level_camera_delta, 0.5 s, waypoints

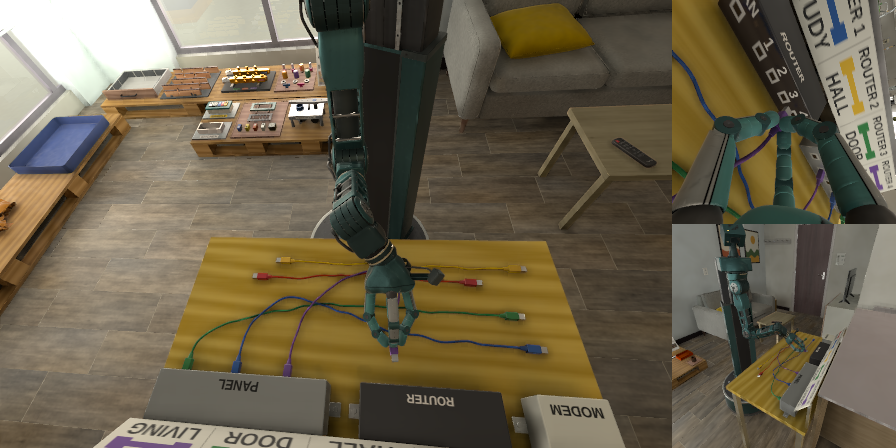R 48 607 147, 1 53 -85, -86 -43 -28, 5, tips 0 -16 151, 2 1 150, -13 7 152. Base. Camera 684, -8 82 57, 100 10 0

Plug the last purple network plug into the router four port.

R467527477499511500495t500511494i498497499m512490492 B500500500
